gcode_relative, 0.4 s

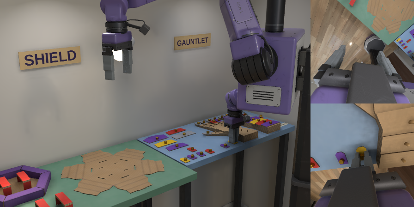R 245 -313 17, 0 0 -100, -44 -90 0, 14. L 445 382 467, 0 0 -100, 0 -100 0, 94. Base. Camera -135 1314 687, 42 -86 -28, -90 -44 -2

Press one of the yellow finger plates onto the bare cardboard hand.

T1 G91 G1 X27.1 Y-25.7 Z53.5 A0.0 B0.0 C0.0 S9.5
